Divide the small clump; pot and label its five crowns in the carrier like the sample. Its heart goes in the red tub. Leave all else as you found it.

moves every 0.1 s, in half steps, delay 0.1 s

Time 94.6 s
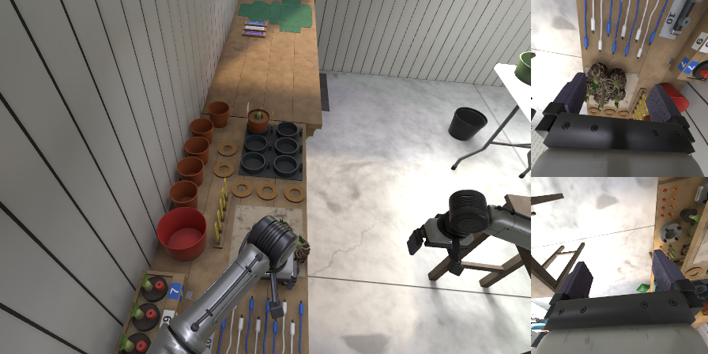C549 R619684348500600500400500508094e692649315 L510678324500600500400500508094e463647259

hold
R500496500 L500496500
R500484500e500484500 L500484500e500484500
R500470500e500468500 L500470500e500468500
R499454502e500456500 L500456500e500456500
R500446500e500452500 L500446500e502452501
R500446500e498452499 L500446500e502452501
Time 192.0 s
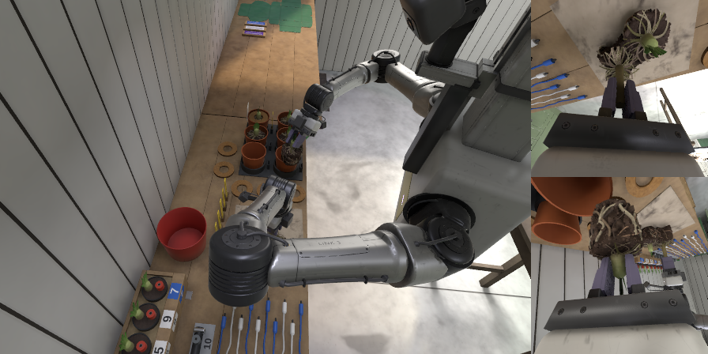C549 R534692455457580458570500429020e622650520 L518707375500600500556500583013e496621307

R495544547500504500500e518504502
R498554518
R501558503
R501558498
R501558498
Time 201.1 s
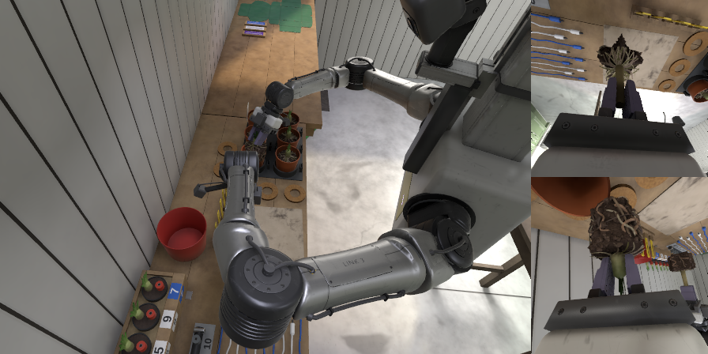C549 R501692454458580457571500430020e594654510 L494676368501600500509500600013e503608290

R495534562502506501500 L400478503499460502500e493494524
R497552527502504501500 L400484506499460502500e488498536
R498564506500502500500 L400492510500460500500e485504545
R500562500 L398500516500462500500e482508553
R500562500 L400510525500462500500e479516565
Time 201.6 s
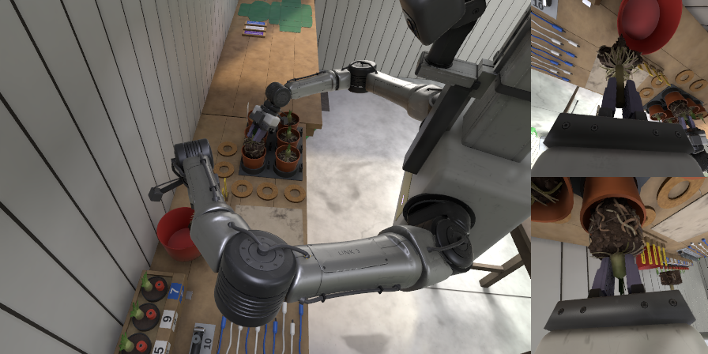C549 R500703468456580459568500427020e598657511 L466671369501600500471500596013e501607296

R500560500 L408520530501462503500e477524571
R500556500 L430536537501464503500e480530570
R502544501 L454548541499468502500e485530567
R502526501 L478562529e488530547
L492568512500494500500e490536522
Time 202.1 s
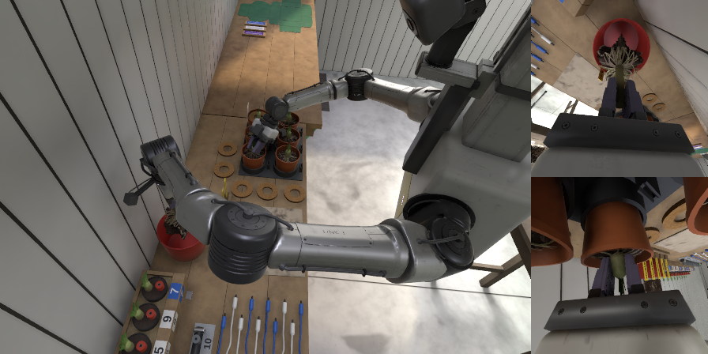C549 R500717468456580459568500427020e598664509 L448679378500600500443500582013e496613313

L500574500e493538507
L500574500e493538510
L502574501e494536513
L500572500e494540513
L500562500e497532512
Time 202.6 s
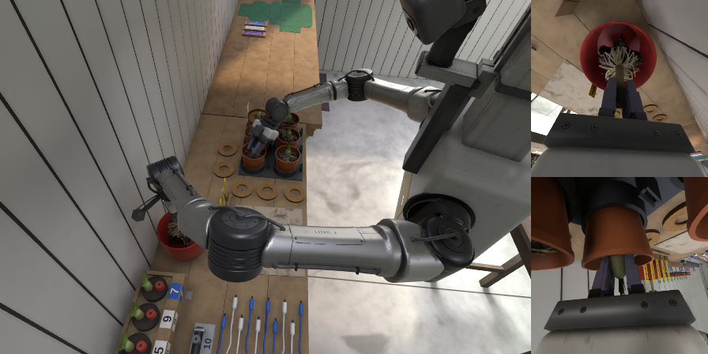C549 R500717468456580459568500426020e598665509 L448699378501600500442500582013e495623318

R498500499500500500512 L500552500499500502527
L500530500
L500512500
hold
hold
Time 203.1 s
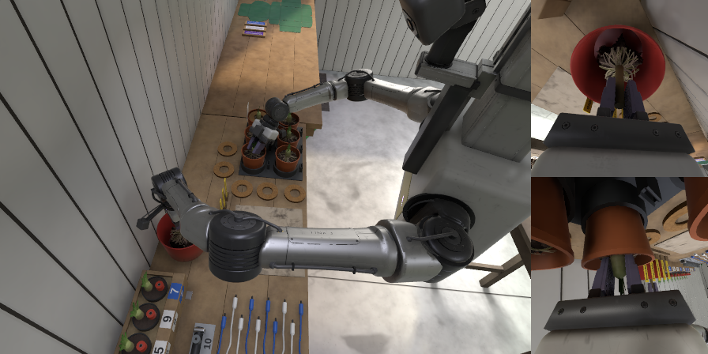C549 R500717468456580459568500427024e598665508 L447707378500600500442500582020e494628320

hold
hold
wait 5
L501500498
hold
hold
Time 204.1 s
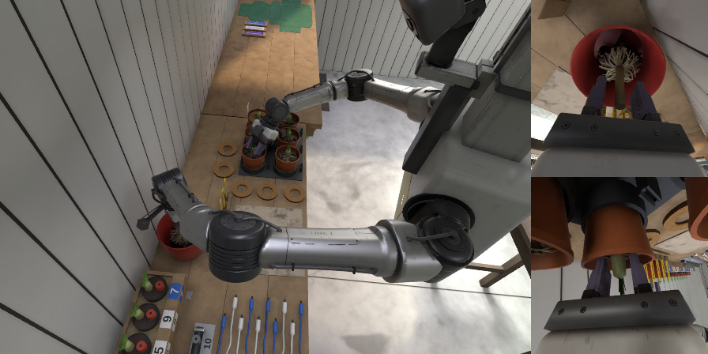C549 R500717468456580459568500427032e598665508 L448708378500600500442500582040e494629320

hold
R503478502 L502478501
R506452506 L502458501
R508426510e511460519 L503442499
R508414510e511454519 L509442494
R503402502e502450516 L531446482
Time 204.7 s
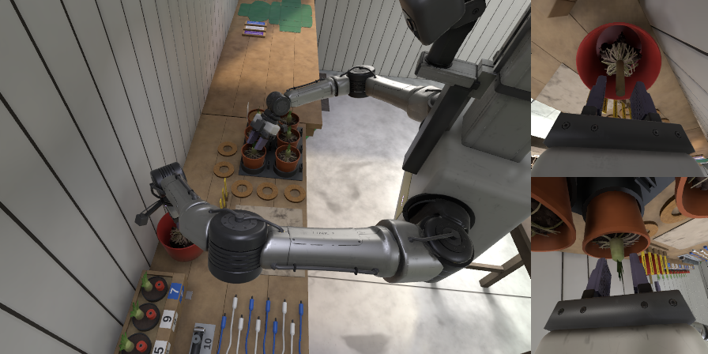C549 R501709469456580459568500426032e599661511 L448701378500600500442500582040e494625318

R496400495 L555452467500500500540
R491416492 L575458456501500498540
R491442492 L585462451501500498540e523456422
R494472494 L591468450498500499540
L593470451498500499540e528484418
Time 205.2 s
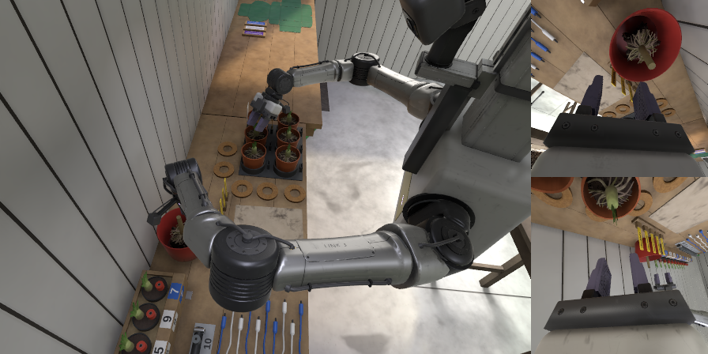C549 R500687468456580459568500426032e599651513 L462688370500600500442499582053e498614302

L592472448e530504412
L592474448e533502418
R500500500 L592478448e535498425
L592482448e538500429
L592486448e538504432
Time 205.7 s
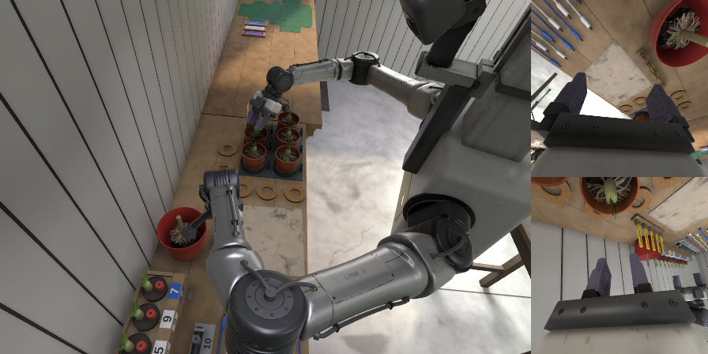C549 R500686468456580459568500427032e598650513 L486681357499600500442500582093e506612281

L587492452e536508438
L568504463e528512451
L545512475e517512471
L520510487
hold
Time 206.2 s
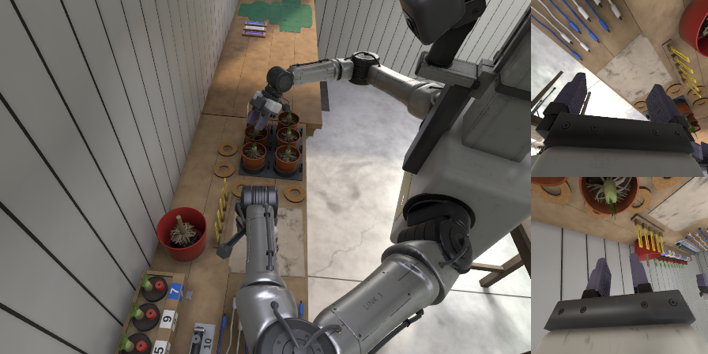C549 R500686468456580459568500427032e598650513 L505680346499600500442500582093e514614268

L500502500
hold
B500500501
B500500509
B499502525
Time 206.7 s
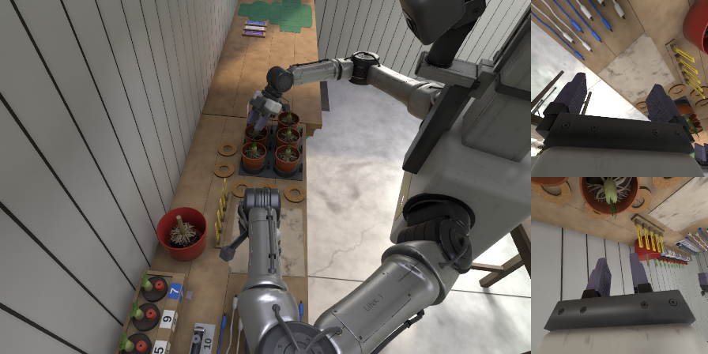C549 R500686468456580459568500427032e598650513 L505681346500600500442500582093e514614267

B498504543
B498506557
B498506566
B498507570
B499507568
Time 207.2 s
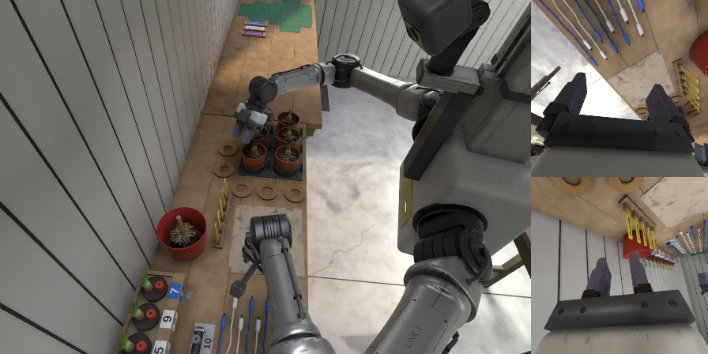C549 R486686446463580453578500438032e576650505 L511681326500600500430500572093e532614250

B500506560
B499504547
L501500503 B499502530
hold
hold
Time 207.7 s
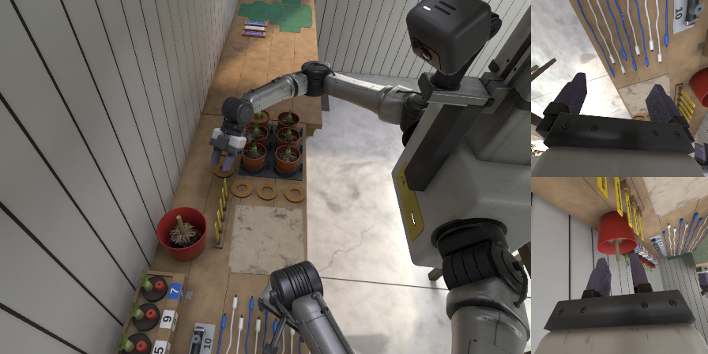C549 R475686416472580446589500454032e551650492 L521681303500600500418500557093e556614232

hold
hold
hold
hold
hold
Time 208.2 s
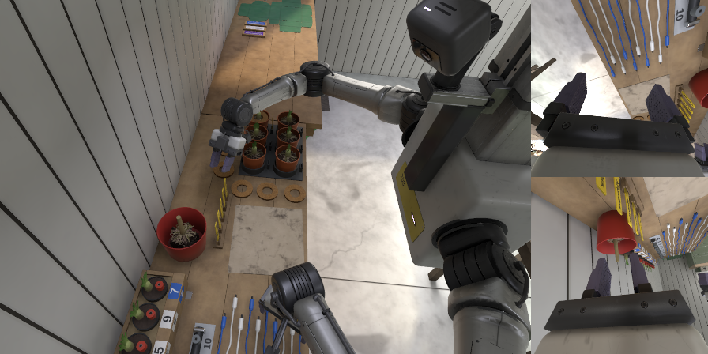C549 R474686416472580446589500454032e551650492 L521681303500600500418500557093e556614232

R502502501
R506514509505504496500
R514528519511508491540
R522546532519514486540
R527558539524516482540
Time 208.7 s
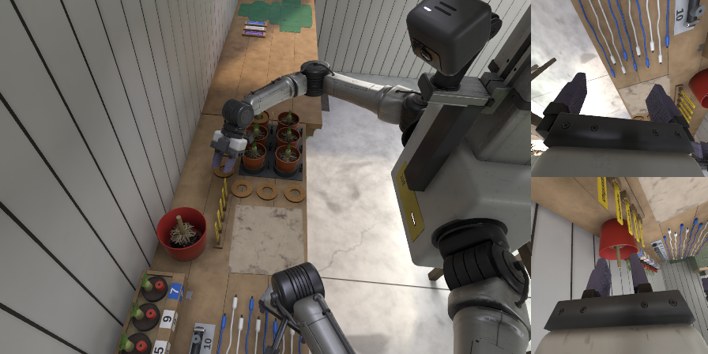C549 R476690418474583451587499451032e551650492 L521681303500600500418500557093e556614232

R532566543525518481540
R532568543526520479540
R532568543526520479540
R530568542526518479538
R530568542526518479500e494504494
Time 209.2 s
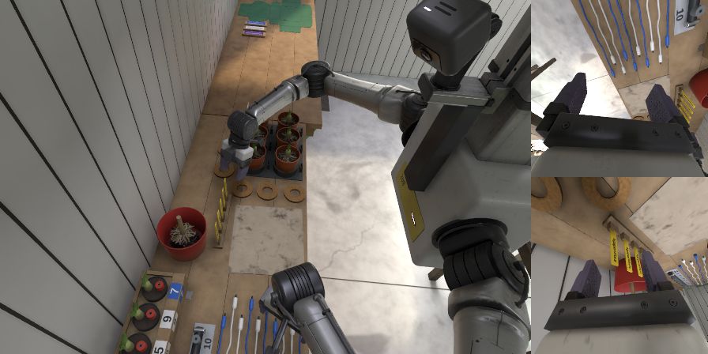C549 R484707429484596475577497437070e553651493 L521681303500600500418500557093e556614232

R529570539526520479500
R526566534525518481500
R521562526523516484500
R513552516515510488500
R504538508509506494500
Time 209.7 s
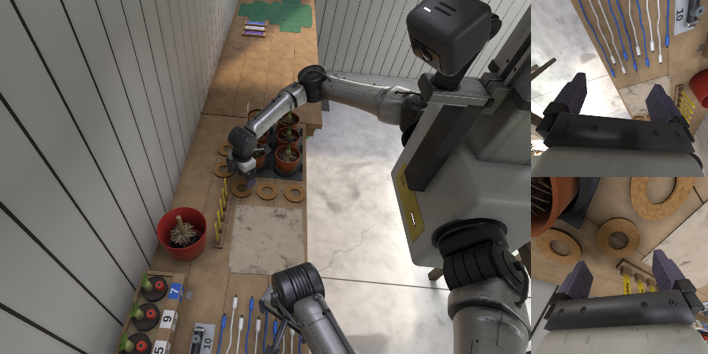C549 R491724438498600498566500425094e551655491 L521681303500600500418500557093e556614232

R501520503
R500508500
hold
hold
hold
R500514500
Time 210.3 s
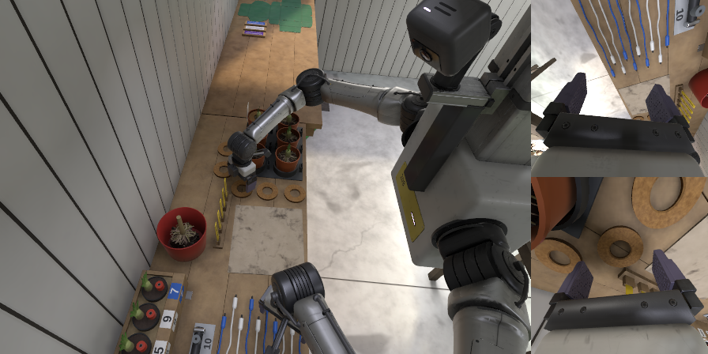C549 R491728438500600500565500424094e550657489 L521681303500600500418500557093e556614232

R501528498
R502540497
R499540497
R498540499
R500532500
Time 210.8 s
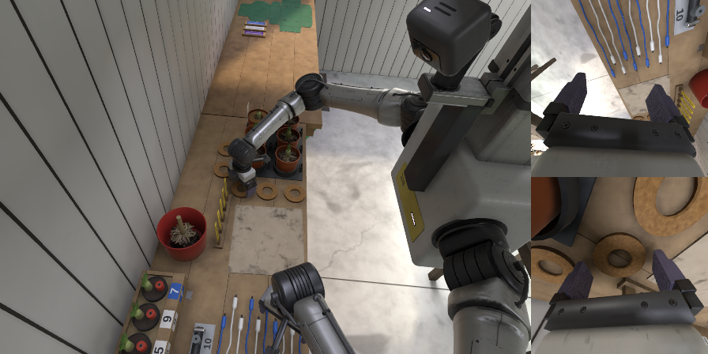C549 R491735438500600500565500424094e550661487 L521681303500600500418500557093e556614232

R500518500
R500506500
hold
R500500500500500500497
hold
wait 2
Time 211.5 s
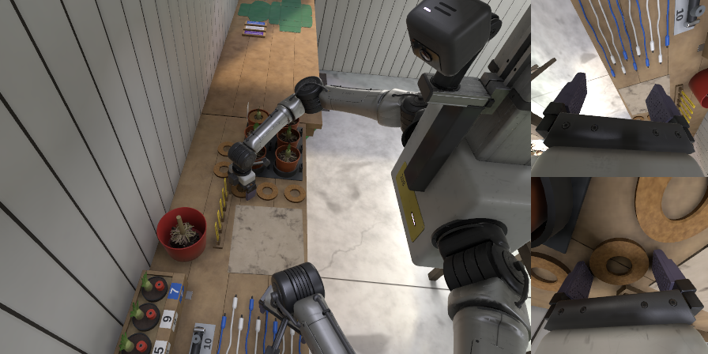C549 R491739438500600500565500424094e550663486 L521681303500600500418500557093e556614232

hold
R500500500500500500497
hold
R500500500500500500497
hold
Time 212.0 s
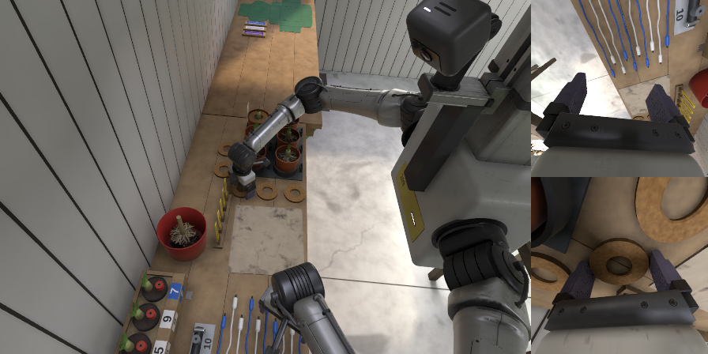C549 R491739438500600500565500424085e550663486 L521681303500600500418500557093e556614232

R500500500500500500497
hold
R500500500500500500497
hold
R500500500500500500497
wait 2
R500498500
R500488500
R499478502e498482506
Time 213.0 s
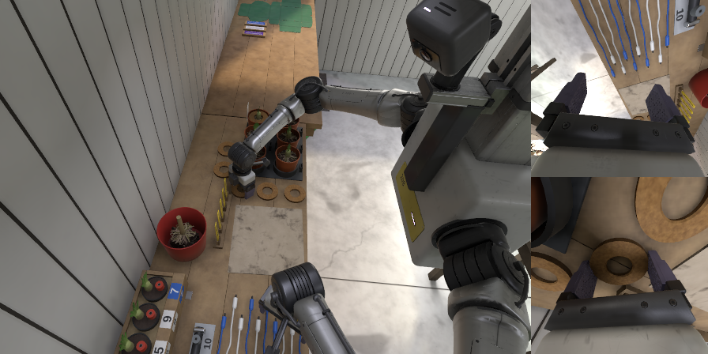C549 R491739438500600500565500424080e550663486 L521681303500600500418500557093e556614232

R499470502
R500470500
R500480500
hold
hold
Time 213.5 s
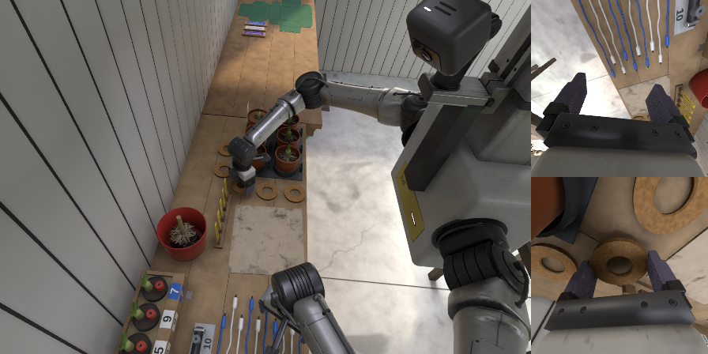C549 R491733438500600500565500424080e550659488 L521681303500600500418500557093e556614232

hold
R502476501
R502448504
R504416512
R506400523
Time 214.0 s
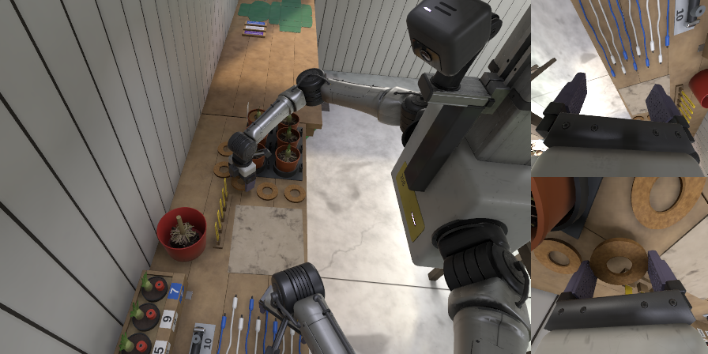C549 R491726438500600500565500424080e550657489 L521681303500600500418500557093e556614232

R511394538
R516398552e533442544
R522410565
R526422577
R530446589
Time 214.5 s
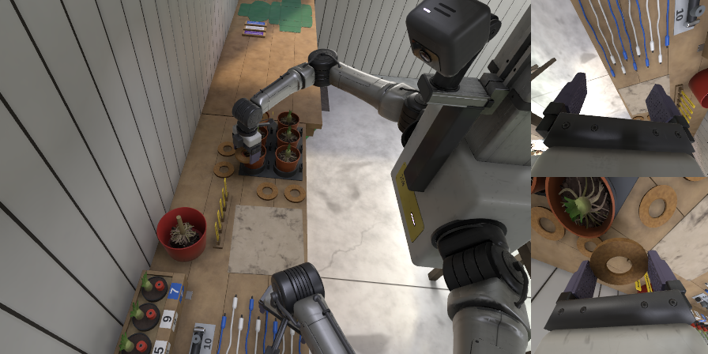C549 R494703449499600500565501424080e558644499 L521681303500600500418500557093e557615232

R529474594
R523514573
R516546544
R507562519
R501560506
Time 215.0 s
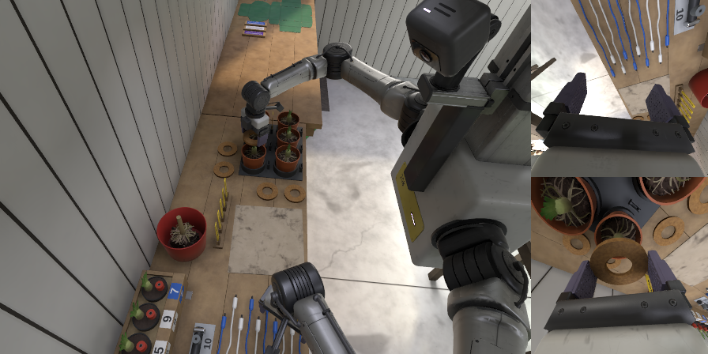C549 R501701468500600500565500424080e571642508 L521681303500600500418500557093e557615232

R500556500
R501556498e494516494
R500552500e494514494
R499542502500500500514e494514494
R500526500e493506496
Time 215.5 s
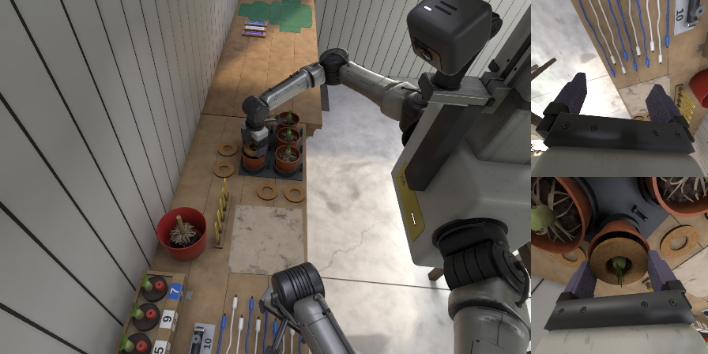C549 R501715469500600500565500424080e570647507 L521681303500600500418500557093e556614232

Re498502499
hold
hold
hold
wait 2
R500478500
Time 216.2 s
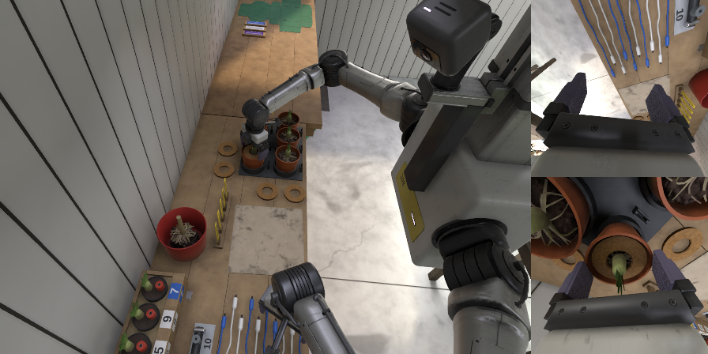C549 R501718469500600500565500424094e570648507 L521681303500600500418500557093e556614232

R498456499500498500500
R491450492500492500500
R484462480500484500500
R468484462500474500500
R454504450500466500500
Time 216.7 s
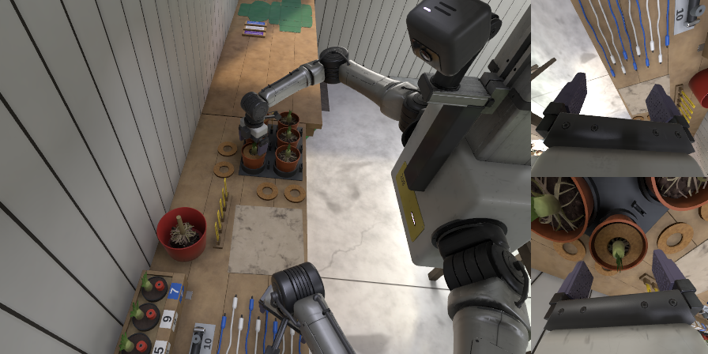C549 R500709467500600500569500428094e569645507 L521681303500600500418500557093e556614232

R444520446500460500500
R444528451500460500500
R441536459500460500500
R439540469500460500500e444514446
R437544490500460500500
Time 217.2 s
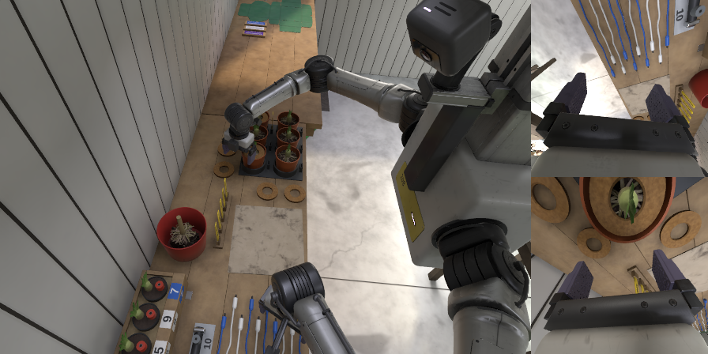C549 R486714455500600500589500455094e555649495 L521681303500600500418500557093e556614232

R442544512500462500500
R453542534500464500500
R467534546501466503500
R481530540501476503500
R492526523502488501500
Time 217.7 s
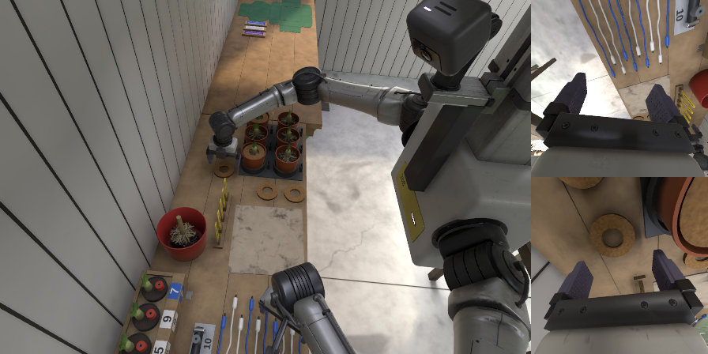C549 R473724459501600500599499487094e546654485 L521681303500600500418500557093e556614232

R497518508500496500500
hold
hold
hold
hold
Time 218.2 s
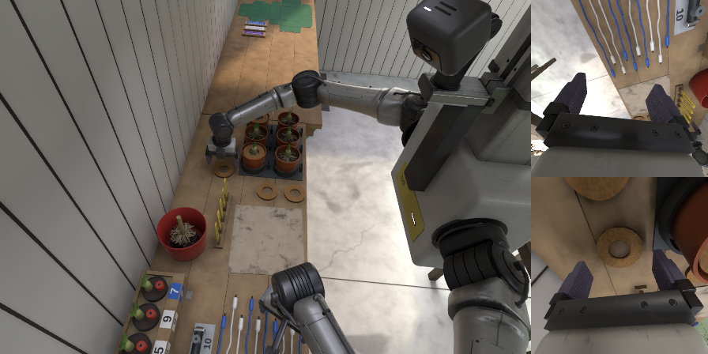C549 R472728462500600500600500492094e546656484 L521681303500600500418500557093e556614232

R500512500
R500528500
R501540498
R501542498
R501538498
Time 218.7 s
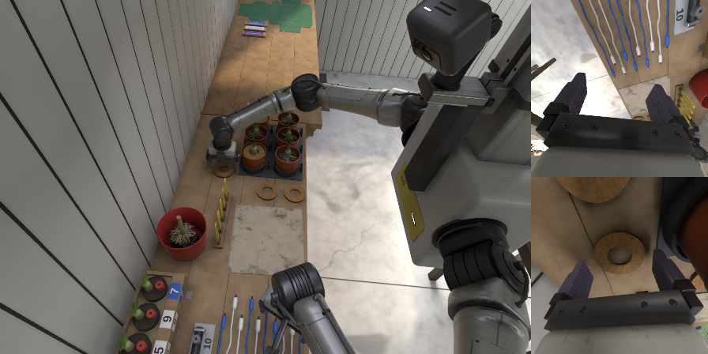C549 R472733462500600500600500492094e545658483 L521681303500600500418500557093e556614232

R500530500
R500518500
hold
hold
R500498500500500500497
hold
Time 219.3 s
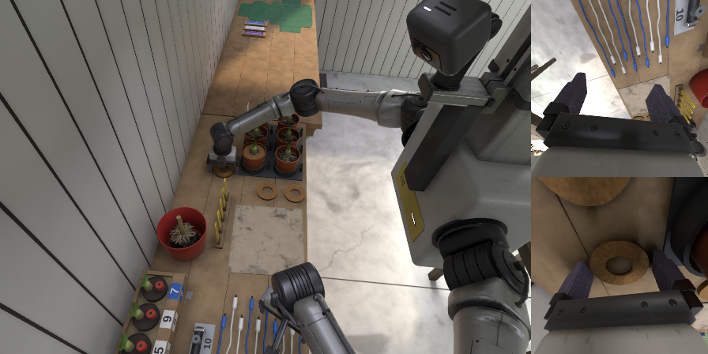C549 R472739461500600500600500492094e545662480 L521681303500600500418500557093e556614232

R500500500
R500500500500500500497
hold
R500500500500500500497
hold
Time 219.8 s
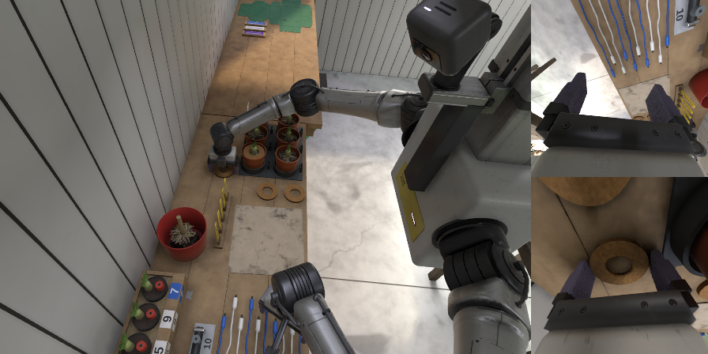C549 R472739461500600500600500492088e545662481 L521681303500600500418500557093e556614232

R500500500500500500497
hold
R500500500500500500497
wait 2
R500498500
R500490500
R500478500
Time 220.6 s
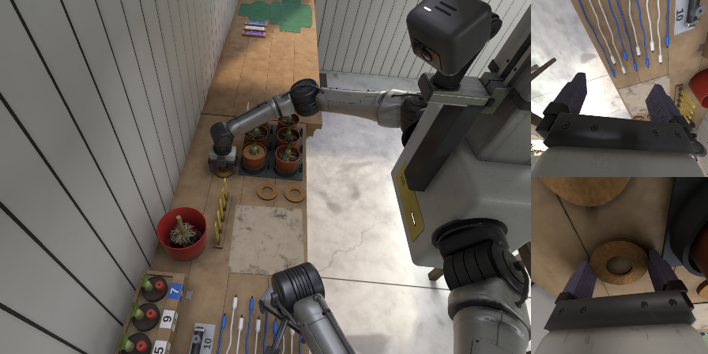C549 R472739461500600500600500492082e545662481 L521681303500600500418500557093e556614232

R498470499
R500470500
R500480500
hold
hold
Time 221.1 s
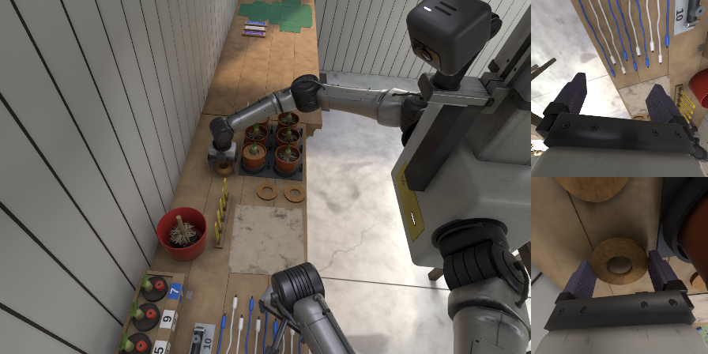C549 R472733461500600500600500492082e546659483 L521681303500600500418500557093e556614232

hold
R491482513500508500500e494484501
R482460527500516500500
R480432544500524500500
R492418555500532500500
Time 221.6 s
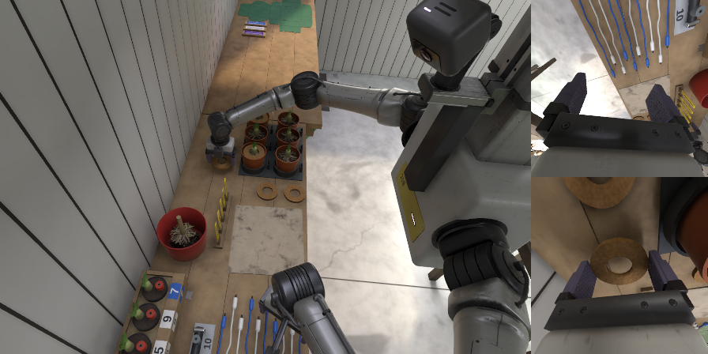C549 R469727465500600500599500485082e545656483 L521681303500600500418500557093e556614232

R513412564500536500500
R532412564500536500500
R552420563500536500500
R564428559500536500500e570458568
R577440558500536500500e580464567
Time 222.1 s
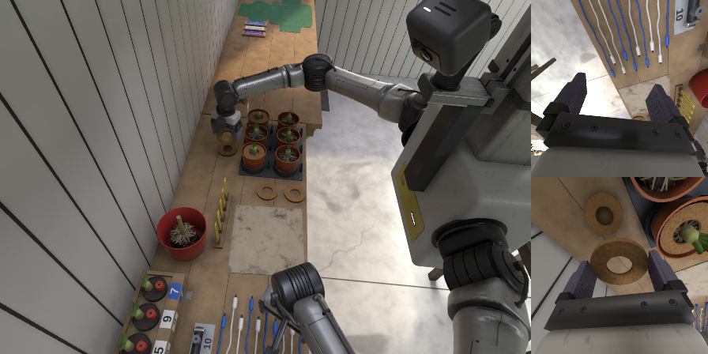C549 R476706480500600500589500455082e554646495 L521681303500600500418500557093e557614232

R586450555501536498500e583466562
R594466553499536497500
R593484547498534499500
R575514535498530499500
R548542522500522500500
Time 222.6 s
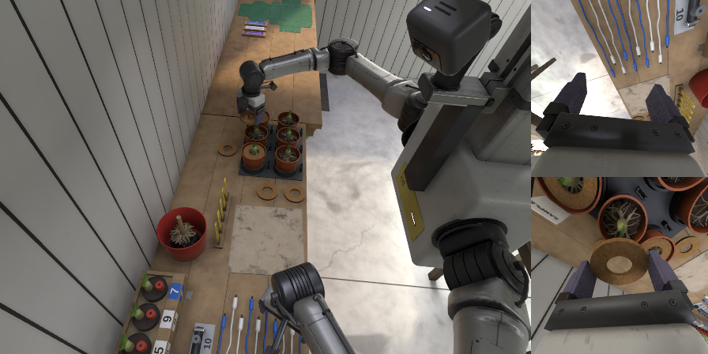C549 R499696494500600500571500429082e576639511 L521681303500600500418500557093e556614232

R521556509500512500500
R506556502
R500556500
R500556500
R500552500
